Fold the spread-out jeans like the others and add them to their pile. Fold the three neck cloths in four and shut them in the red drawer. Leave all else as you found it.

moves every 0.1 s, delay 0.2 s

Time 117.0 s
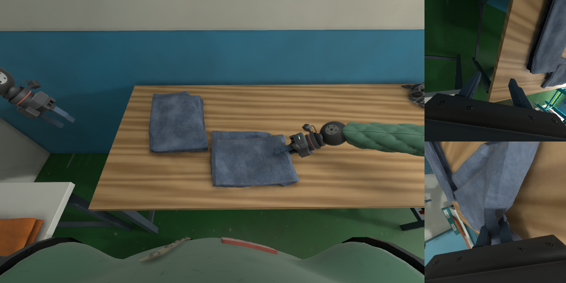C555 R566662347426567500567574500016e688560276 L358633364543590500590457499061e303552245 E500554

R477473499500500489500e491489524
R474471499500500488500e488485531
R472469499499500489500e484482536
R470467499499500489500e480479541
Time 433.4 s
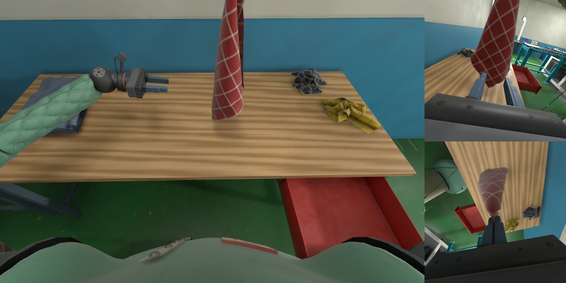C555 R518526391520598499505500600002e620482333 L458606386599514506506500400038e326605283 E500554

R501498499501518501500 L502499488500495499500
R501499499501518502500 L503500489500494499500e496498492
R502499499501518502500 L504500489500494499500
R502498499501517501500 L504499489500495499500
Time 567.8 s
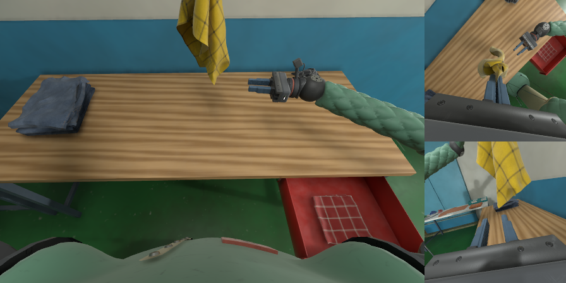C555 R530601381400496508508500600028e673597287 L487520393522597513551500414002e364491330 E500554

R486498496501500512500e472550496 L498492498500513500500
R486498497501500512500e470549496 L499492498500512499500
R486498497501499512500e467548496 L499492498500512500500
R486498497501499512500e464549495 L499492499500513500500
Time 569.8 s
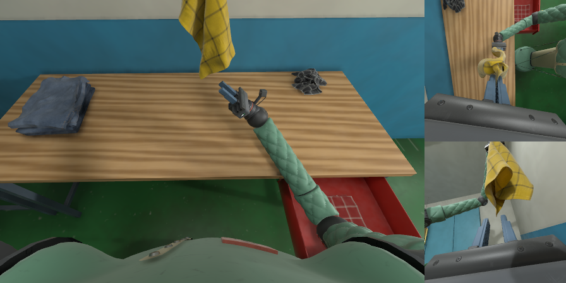C555 R506600378428431502503500600025e605671270 L488509392525597493474500403002e370497337 E500554

hold
L501499499
hold
hold
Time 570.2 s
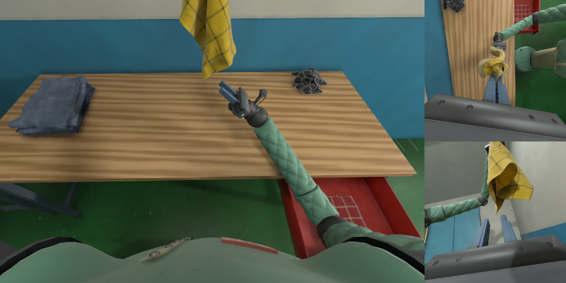C555 R506600378428431502503500600025e605671270 L488509392525597493475500403002e370497337 E500554

hold
hold
hold
hold
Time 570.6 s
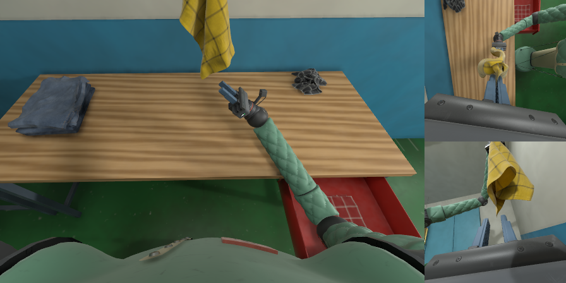C555 R506600378428431502503500600025e605671270 L488509392525597493475500403002e370497337 E500554

hold
hold
hold
hold
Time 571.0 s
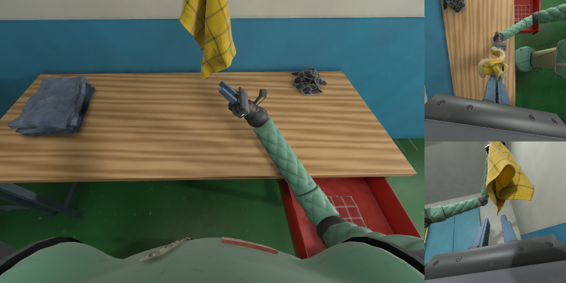C555 R506600378428431502503500600025e605671270 L488509392525597494475500403002e370497337 E500554

hold
L501498498
hold
hold
hold
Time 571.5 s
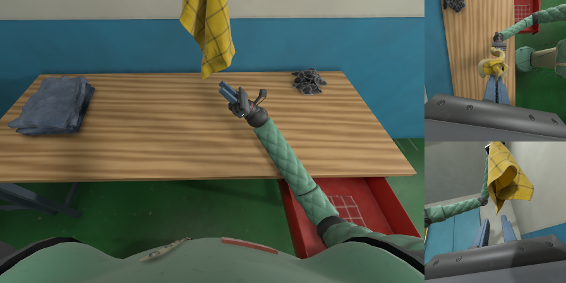C555 R506600378428431502503500600025e605671270 L488509392525597493475500403002e370497337 E500554

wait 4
R497495499
R493491499e485504507
R488486500e475507508
R486484502e470507508
R486484502e470506507
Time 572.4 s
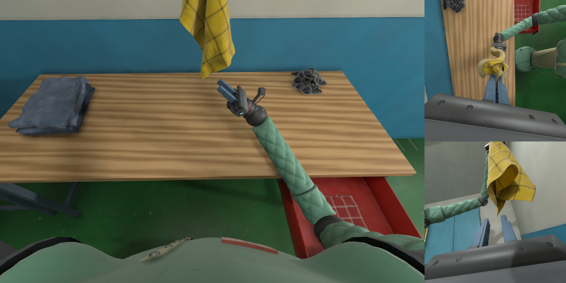C555 R504597378428431502503500600025e603672271 L488509393525597494475500403002e370497337 E500554

R487485500e469506506
R500501500
hold
R499499499
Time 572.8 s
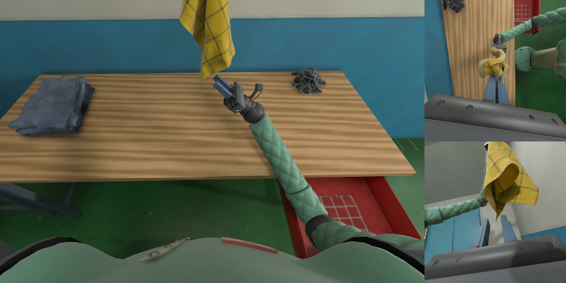C555 R501595379428431502503500600025e596674272 L488509393525597493475500403002e370497337 E500554

hold
hold
hold
hold
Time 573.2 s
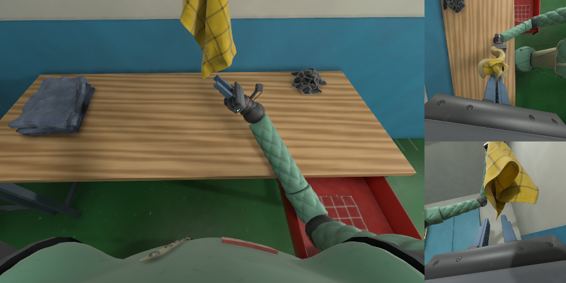C555 R501595379428431502503500600025e596674272 L488509393525597494475500403002e370497337 E500554

hold
hold
hold
hold
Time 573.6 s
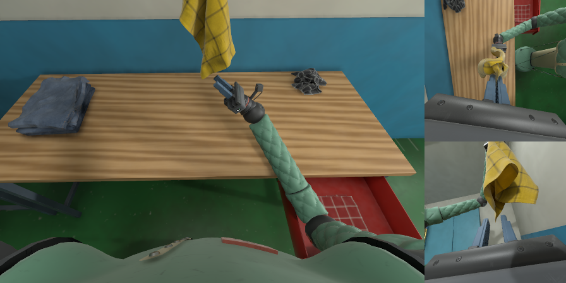C555 R501595379428431502503500600025e596674272 L488509393525597494475500403002e370497337 E500554

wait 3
R499496499 L499496499
R499490499e498492504 L499490499e503495504
R499482499e498483504 L499483498e503487504
R499477498e498478504 L499476497e503482504
R500473497e498478505 L500472497e505481504
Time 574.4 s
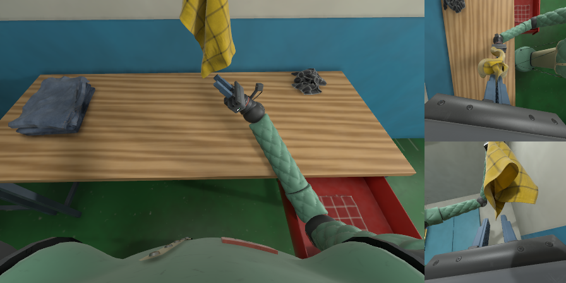C555 R501594379428431502503500600025e596674272 L488508393525597493475500403002e371497337 E500554

R501474498e498478505 L501474498e505481504
R501479499e498479504 L502479498e504483504
R501479500e497479504 L502479499e504483505
R501479499e497479504 L501478499e504483505
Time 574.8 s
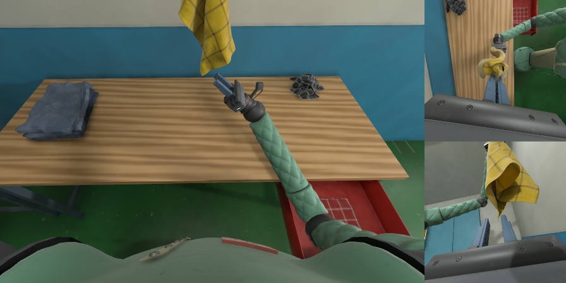C555 R501593379428431502503500600025e597673273 L488507393525597494475500403002e371496337 E500554

R500481499e498480503 L500481499e503485504
R500484499e498480502 L500485498e502486504
Re497487502 L500491498e502492504
hold
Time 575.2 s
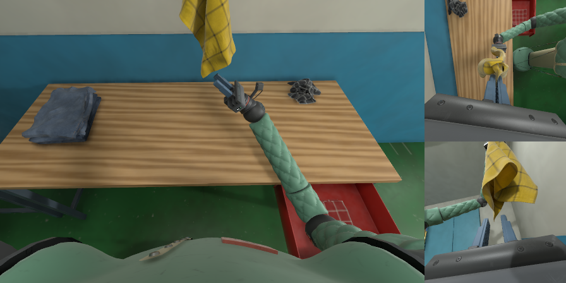C555 R501593379428431502503500600025e597674272 L488507393525597493475500403002e371496337 E500554

L501499499
hold
hold
R501498498
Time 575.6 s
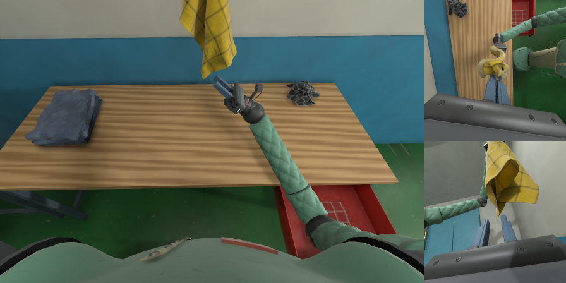C555 R501595379428431502503500600025e597674272 L488509393525597494475500403002e371497337 E500554

hold
hold
hold
hold
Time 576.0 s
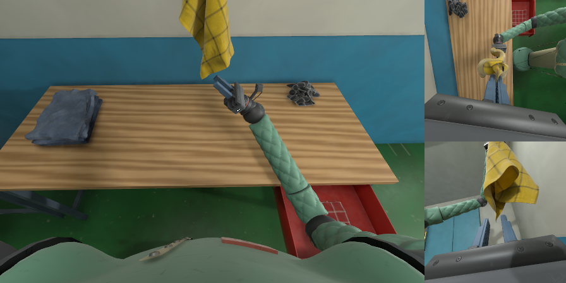C555 R501595379428431502503500600025e597674272 L488509393525597494475500403002e370497337 E500554

hold
hold
hold
hold
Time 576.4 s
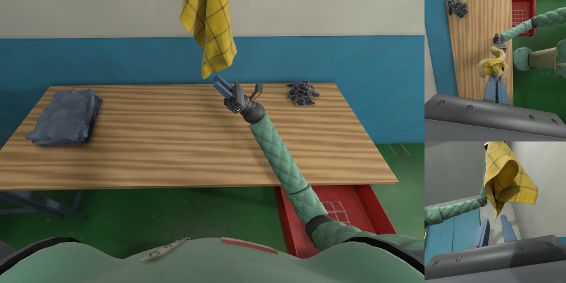C555 R501595379428431502503500600025e597674272 L488509393525597494475500403002e371497337 E500554

hold
hold
hold
hold
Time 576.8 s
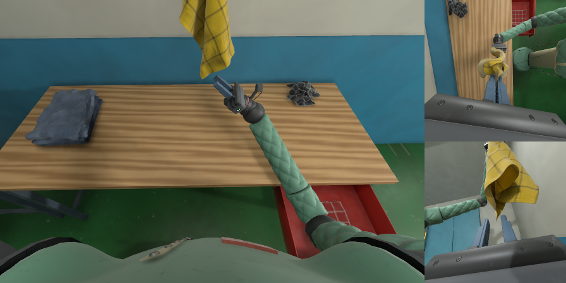C555 R501595379428431502503500600025e597674272 L488509393525597494475500403002e371497337 E500554

hold
hold
hold
hold
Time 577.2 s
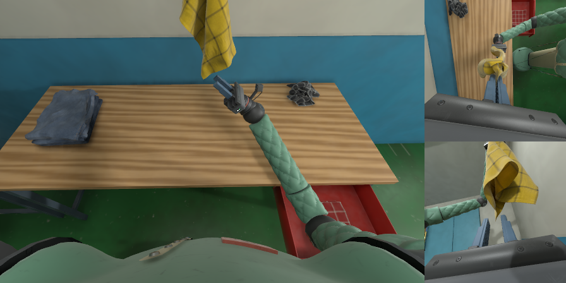C555 R501595379428431502503500600025e597674272 L488509393525597494475500403002e371497337 E500554

hold
hold
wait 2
R498496499e492501504
R496493499e486503504
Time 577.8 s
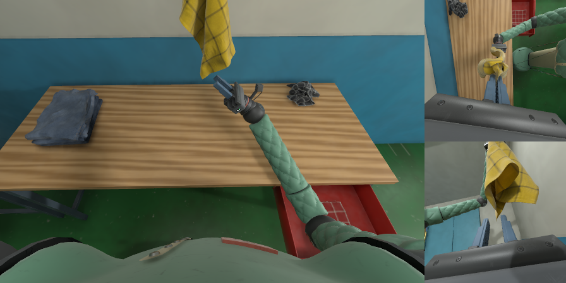C555 R501595379428431502503500600025e597674272 L488509393525597494475500403002e371497337 E500554

R494490499e479504504
R492489499e475505504
R491488499e476504505
R491489499e480502507
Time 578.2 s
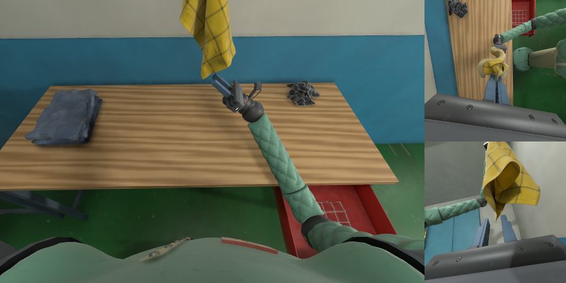C555 R500593379428431502503500600025e592675272 L488509393525597494475500403002e370497337 E500554

R492489499e486500508
R493490499e492499509
R494492499e495498509
R496494499e496498507
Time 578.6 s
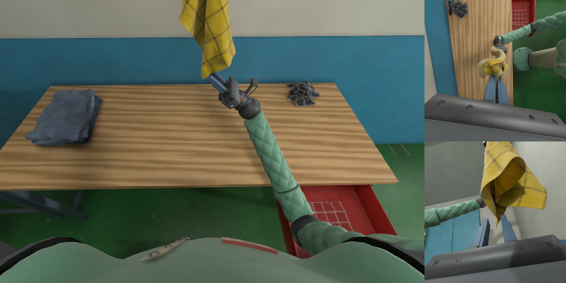C555 R496589379428431502503500600025e584677273 L488509393525597494475500403002e371497337 E500554

Re497499505
hold
R501499498500500499488
hold
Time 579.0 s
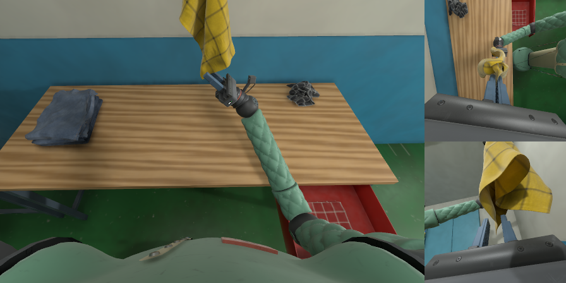C555 R493586379428431502503500600025e583676274 L488509393525597494475500403002e371497337 E500554

hold
hold
R501498499500500501487
hold
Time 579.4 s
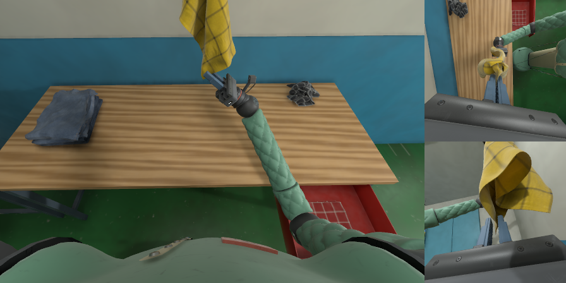C555 R493586379427431502503500600013e584676274 L488509393525597494475500403002e371497337 E500554

hold
R501499499
hold
hold
hold
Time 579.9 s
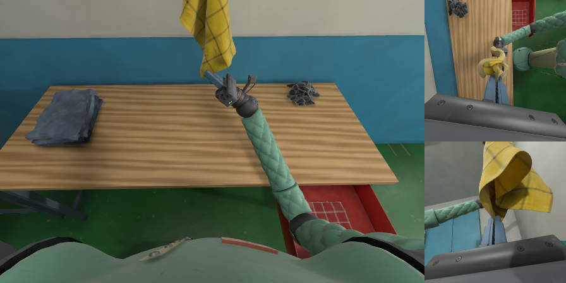C555 R493586379428431502503500600002e583676274 L488509393525597494475500403002e371497337 E500554

hold
hold
R503498499
R504498499
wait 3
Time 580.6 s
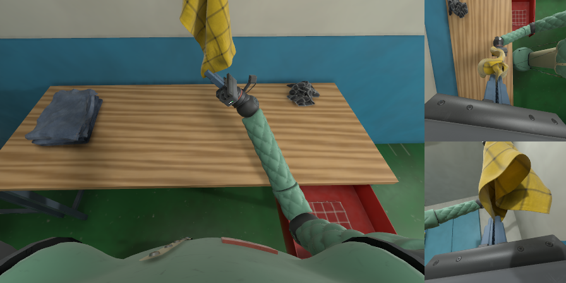C555 R494586379428431502503500600002e584676274 L488509393525597494475500403002e371497337 E500554

R503498499500500496500 L497501499500499499500
R506498499500500493500 L492503499500499498500
R509497499500500489500 L486506500499499497500
R511497499500500486500 L483509501499498496500
R512496499500499485500 L481510502499497495500
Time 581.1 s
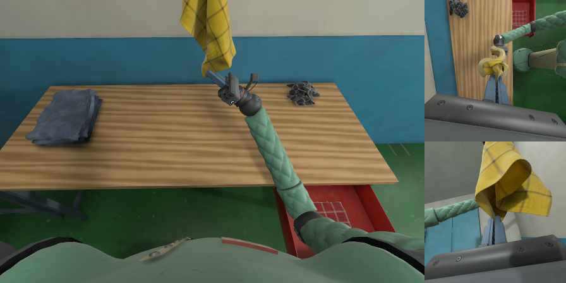C555 R495586379424435502503500600002e589674276 L486510393527596494476500403002e368498336 E500554

R511496500500499485500e550471522 L481510501499497495500
R510496499500500485500e550467523 L482511501499498495500
R511495500500500484500e547465522 L482512501499498496500e484516494
R511495499500499484500e543463523 L483512500499498496500e485515494
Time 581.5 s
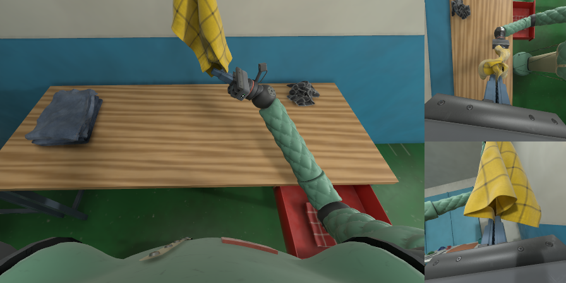C555 R499585380412453502502500600002e611664283 L477514394533594493479500402002e359505333 E500554

R510495499500499485500e540462522 L484512500500498495500
R510495500500500485500 L485514500499497495500
R509494501500500484500 L485514500499497496500
R508494500500499484500 L486514500499498496500
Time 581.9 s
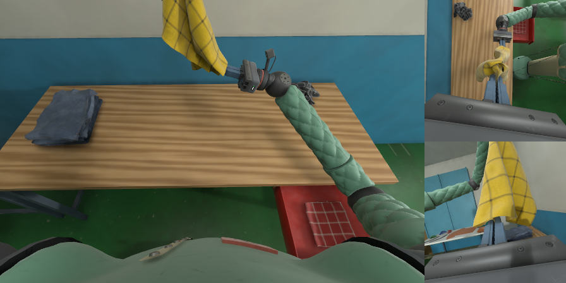C555 R503583380403474502502500600002e631648291 L469520395540591494482501402002e351511328 E500554

R509494500500499485500 L487515500499498495500
R508493500500500485500 L488515499499497495500
R508493500499499484500 L489515499500497495500e489514493
R507493500498498485500 L490515498500498494500
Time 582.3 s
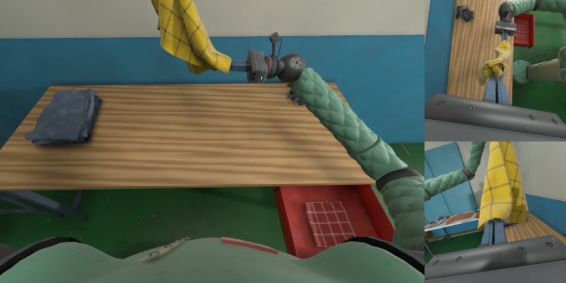C555 R507581381400497501501500600002e646630298 L463527396546588494486500401002e344519324 E500554

R507492500498498485500e511463520 L490516498500498493500
R508491501497498485500 L490519499500498493500
R508490501497498485500 L490518499500499493500
R508489501497499485500 L490520499499499493500
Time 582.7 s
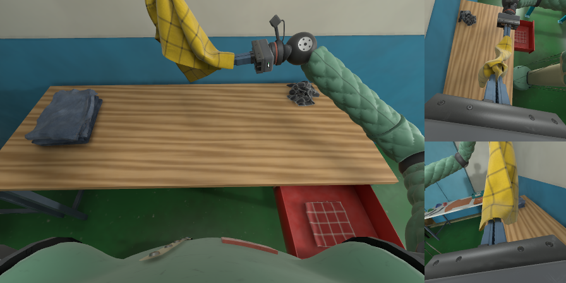C555 R511579381402521499500502600002e654612305 L458535396554584495490501400002e337525319 E500554

R508488502497499485500 L491520499499498493500
R508488502497498485500 L491521498500498494500
R508487501497498485500 L492521498500498494500e492517492
R508487501497498485500 L493521498500498493500e493515492
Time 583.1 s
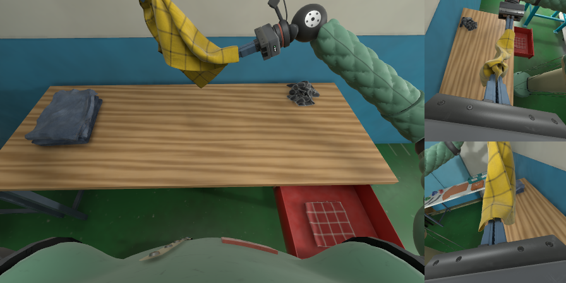C555 R514575382408539496499507600002e657598313 L455543396562578496492501400002e331534313 E500554

R508487501497498485500 L494522498500498493500
R507487502497498485500e488472523 L494523499500498493500
R507486502497498485500 L495523499500498493500
R507486502497498485500 L495524498499498493500
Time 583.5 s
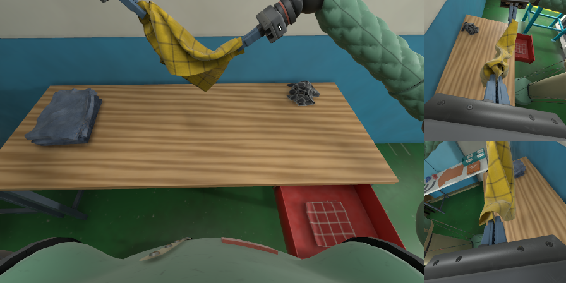C555 R518569384421561491498513599002e655585321 L451554396571571498496501400002e326541307 E500554

R506487502497498485500 L497524498499498493500
R506486502497498485500 L498524499500498493500
R506486501498498485500 L500524499500498494500
R504486501499497485500 L505525498500498494500e501515501
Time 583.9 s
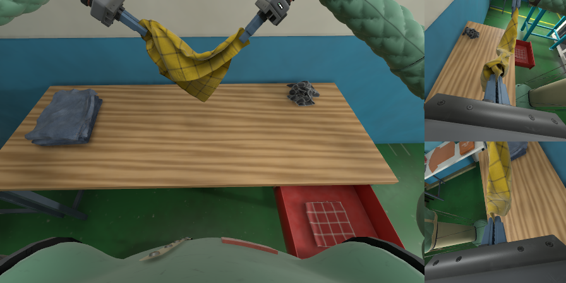C555 R520564385437577485499518598002e651574329 L449566396578563499499500400002e322549302 E500554

R504486501499496485500 L510527498500499494500e502516503
R502485501499495486500 L518530497500499494500e507520510
R500483503500495486500e476473520 L526534497501499494500e510522514
R499483503500495485500e475463518 L533537497501499494500e513523518
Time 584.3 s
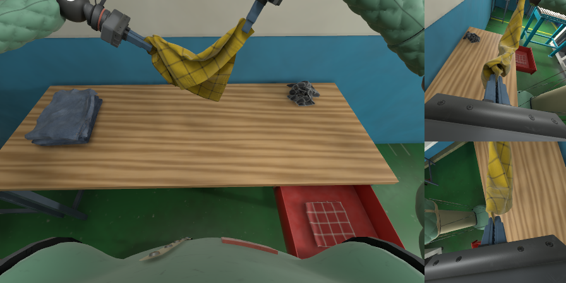C555 R522559386457588481499521598002e644562337 L450578396584555501501500400002e321555299 E500554

R498482502500495486500e479458515 L537536497500499494500
R498483502501495486500e478456513 L540536496500499494500
R497482502501494486500e476455512 L542534496501499494500
R497485502500495486500e475457510 L539531496501499494500
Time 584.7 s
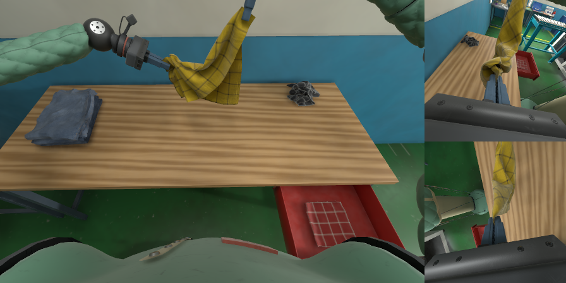C555 R521553388476595478496522598002e636547344 L461592395588548502502500400002e325564304 E500554

R497485502500495485500e474455508 L538528496500499494500
R499487501501495486500e475459506 L530522497500499494500
R500488500501495486500e476462504 L524516497500499494510
R501492499501495489500e478466502 L515509498500499495506
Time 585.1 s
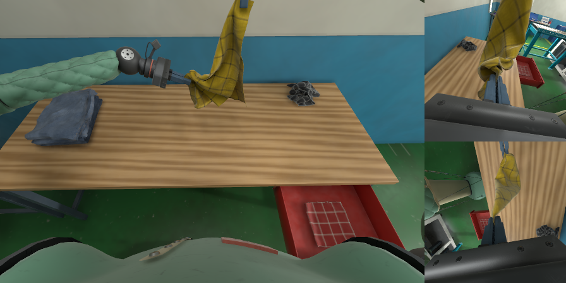C555 R519546390502597477493523597002e627526347 L480609394592539503503500400002e332575311 E500554

R501494499501494491500e482470500 L508502498501499495513
R501495499502495495500e486479500 L502498499
R501497499502495497500e490486500 L499498499500500498519
R502498499502494498500e492490500 L498497499500500498500
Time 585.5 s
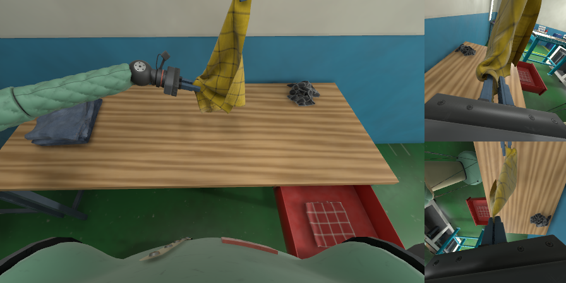C555 R519543390521596479489523597002e620509346 L487614393595531504504500400011e336584313 E500554

R502498500503494499500e493491500 L498498499500500498500
hold
hold
R501499498
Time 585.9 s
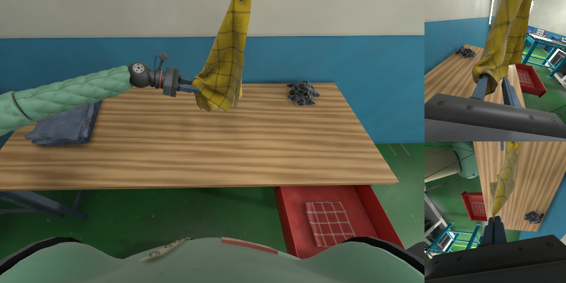C555 R519542391526595485482521596002e619502344 L486614393596528504504500400030e335586311 E500554

hold
hold
hold
L502498499
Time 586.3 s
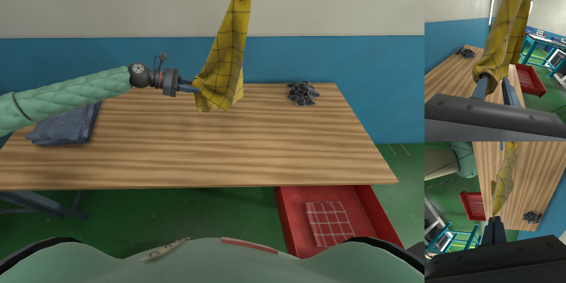C555 R519542391526595485481520596002e619501344 L486614393596527504504500400030e335586311 E500554

L503498499
hold
hold
hold
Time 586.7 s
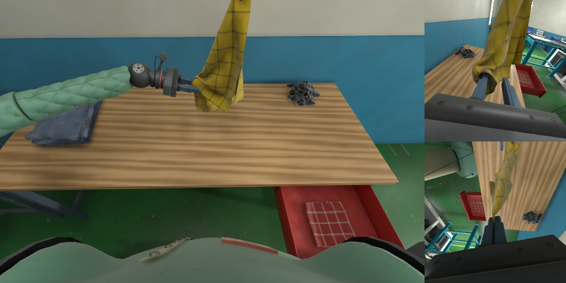C555 R519542391526595485481520596002e619501344 L486614393596527504504500400030e336586311 E500554

hold
hold
R502498499503494498500e493492500 L498498498500499499500
R502498499505488497500e492480495 L495498498500498498500
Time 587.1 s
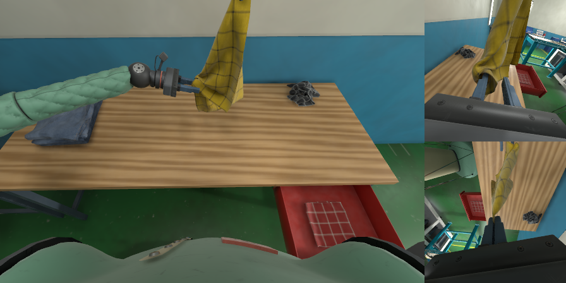C555 R519542391526595485481520596002e619501344 L486614393596527504504500400030e336586311 E500554

R501497498506486497500e492476492 L493498497501498498500
R501498498507486497500e493476491 L492499496501498498500
R502499499507486497500e493477491 L490499495500497498500
R503498499507487497500e493479492 L489499495500497498500
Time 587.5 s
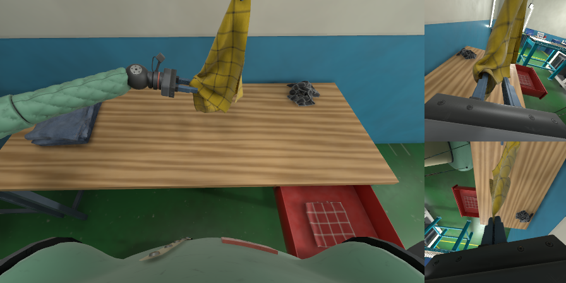C555 R519542391531595495469515594002e617493340 L484613393597525506506501400030e334587309 E500554

R503498499506487497500 L488499495500498498500
R502499499506486497500e498496499 L488499495501498498500
R502499499506486497500 L487500494501498498500
R502498497507487497500 L486499493500498498500e496514485
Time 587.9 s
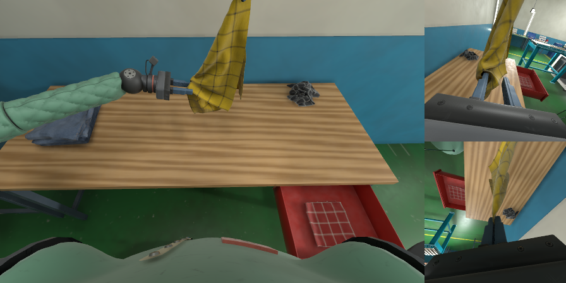C555 R520542391535593511451508587002e617483336 L479614392597522510510500401030e331589303 E500554

R501499497507487497500 L485499492500498498500e496514485
R501498497507486497500 L485500492500498497500e496514484
R501497498506487497500 L487499492500498497500e498516484
R501498498506487497500 L488500492501498498500e498514485
